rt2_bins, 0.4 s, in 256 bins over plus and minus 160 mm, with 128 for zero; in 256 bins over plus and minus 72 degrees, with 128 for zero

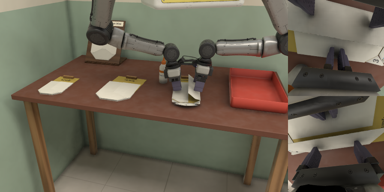R 176 -147 38, 6 14 -99, 92 -40 0, 94. L 213 -57 19, -8 -20 -98, -92 40 0, 14. Base. Camera -850 379 516, 87 -22 -43, -25 -97 0

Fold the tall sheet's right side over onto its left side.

0 130 132 112 132 127 128 110 121 134 146 130 128 135 176 128 128 128
